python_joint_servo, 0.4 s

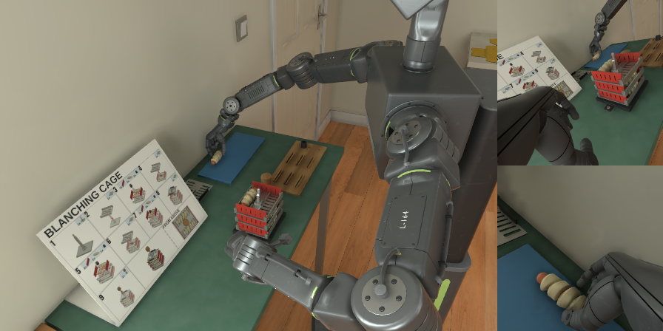R joints 67 43 -101 44 121 -32 -6, 618 -364 29, -15 32 -94, 98 -6 -18, 23, tips 12 15 104, 13 64 106, 5 37 62, -8 34 55, -18 33 50. L joints 48 76 -78 116 106 -28 -24, 399 204 133, -15 -33 -93, -70 70 -14, 18, tips 14 -18 90, 14 -61 91, 5 -36 62, -8 -34 56, -18 -33 50. Torso joints 846. Base. Camera 280 813 855, 15 -79 -59, -99 -14 -5
right.servo_j([1.163, 0.748, -1.755, 0.762, 2.110, -0.565, -0.096])
right.gripper.move(0.023)
right.move_thumb(0.012, 0.015, 0.104)
right.move_index(0.013, 0.064, 0.106)
right.move_middle(0.005, 0.037, 0.062)
right.move_ring(-0.008, 0.034, 0.055)
right.move_little(-0.018, 0.033, 0.050)
left.servo_j([0.841, 1.332, -1.357, 2.031, 1.856, -0.492, -0.418])
left.gripper.move(0.018)
left.move_thumb(0.014, -0.018, 0.090)
left.move_index(0.014, -0.061, 0.091)
left.move_middle(0.005, -0.036, 0.062)
left.move_ring(-0.008, -0.034, 0.056)
left.move_little(-0.018, -0.033, 0.050)
torso.move(0.846)
base.move(0.000, 0.000, 0.000)

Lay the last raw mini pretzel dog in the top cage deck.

right.gripper.move(0.012)
right.move_thumb(0.013, 0.020, 0.104)
right.move_index(0.013, 0.053, 0.105)
right.move_little(-0.018, 0.033, 0.049)
left.move_thumb(0.014, -0.017, 0.090)
left.move_index(0.013, -0.061, 0.091)
